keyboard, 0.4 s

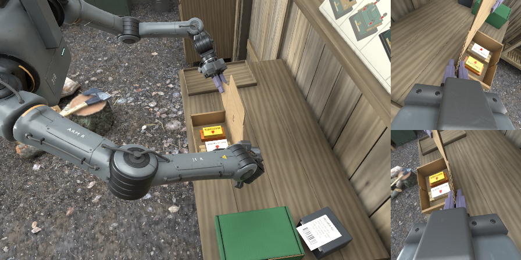R 128 819 613, 3 58 82, 100 4 -7, 7. L 83 818 919, 39 59 -71, -86 -4 -51, 11. Base. Camera 989, -3 76 65, 100 5 0

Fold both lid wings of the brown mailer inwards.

R> a4 f2 w1 e3 x7 L> a2 s2 q3 l1 x11
